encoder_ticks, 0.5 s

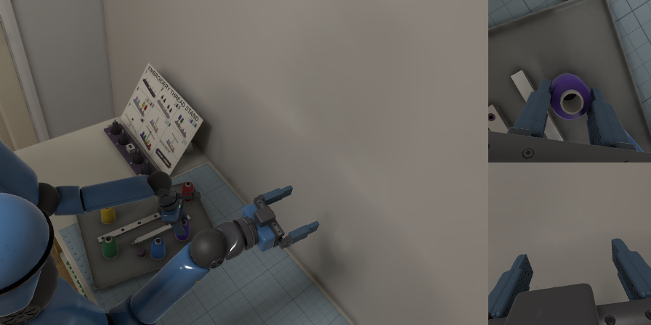R joints 10 8 132 0 -45 0, 614 -309 519, 98 -17 9, -17 -99 0, 94. L joints -18 12 81 9 -75 154, 549 27 62, 26 -24 -93, -68 -73 0, 42. Torso joints 771. Base. Camera 111 -554 1198, 52 45 -73, 77 -62 17
2162,2139,3550,2051,1535,2047,94,1842,2186,2975,2151,1197,3804,42,771,0,0,2048

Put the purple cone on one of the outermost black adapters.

2160,2139,3551,2049,1535,2048,94,1895,2169,3071,2156,1117,3796,36,771,0,0,2048
